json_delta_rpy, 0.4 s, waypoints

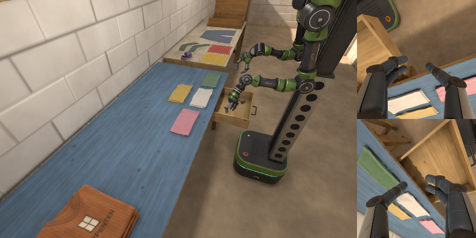R 386 -140 987, 21 0 -98, -84 51 -18, 37, tips 0 -28 145, 12 26 146, -12 26 146. L 381 319 897, 9 0 -100, 50 86 4, 36, tips 0 28 146, 12 -26 147, -12 -26 146. Base. Camera 327 1399 1725, 29 -69 -67, -93 -37 -2

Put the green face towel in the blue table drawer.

{"right": {"position": {"x": 1.9, "y": 0.7, "z": 0.0}, "thumb": {"thumb_x": 0.0, "thumb_y": 0.1, "thumb_z": 0.0}, "index": {"index_x": 0.0, "index_y": 0.4, "index_z": 0.7}, "middle": {"middle_x": 0.0, "middle_y": -0.2, "middle_z": -0.1}}, "left": {"position": {"x": 1.9, "y": 0.7, "z": 0.0}, "rotation": {"roll": 0.1, "pitch": 0.0, "yaw": -0.6}, "thumb": {"thumb_x": 0.0, "thumb_y": -0.1, "thumb_z": 0.0}, "index": {"index_x": 0.0, "index_y": -0.8, "index_z": -0.2}, "middle": {"middle_x": 0.0, "middle_y": 0.2, "middle_z": 0.0}}, "base": {"forward": 87.5, "left": -13.2, "turn_left": -0.1}}
